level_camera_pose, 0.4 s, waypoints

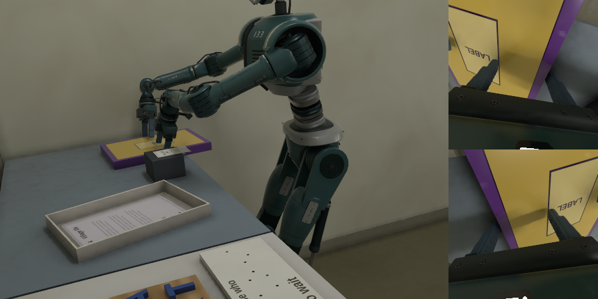R -362 527 2036, -5 92 -39, 44 -33 -84, 86. L -283 525 1851, -33 91 24, 31 34 -89, 86. Base. Camera 1385, -3 29 96, 100 9 0
R410632759495592461544467416086 L429631713467591524531534411086 B500500500

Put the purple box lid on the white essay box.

R410632758496592460544466417085 L429631714467591524531535411085
